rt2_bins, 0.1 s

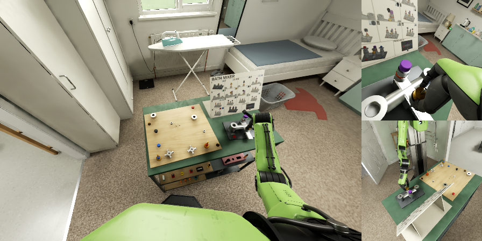R 603 -400 89, 9 8 -99, 64 -76 0, 18, tips 15 25 125, 15 70 126, 7 44 70, -10 42 61. Base. Camera 124 6 734, 60 5 -80, 9 -100 0

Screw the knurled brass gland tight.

0 128 128 128 128 128 128 215 123 131 128 133 125 128 128 128 128 128 128 128 128 128 128
